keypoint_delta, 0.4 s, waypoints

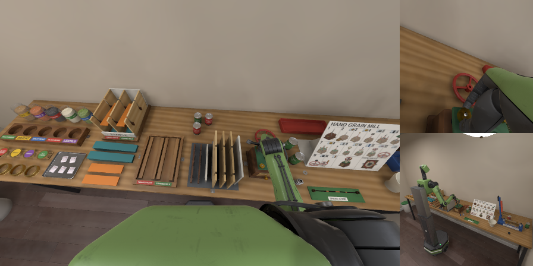R 330 673 328, 2 100 -1, 53 0 85, 8, tips 10 30 124, 15 62 125, 7 44 63, -10 43 56. Base. Head 0 58. Camera 803, 0 85 53, 100 0 0

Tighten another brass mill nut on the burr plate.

R513501490480498525477498508t514534485i506471487m500500500r500500500 B500500499
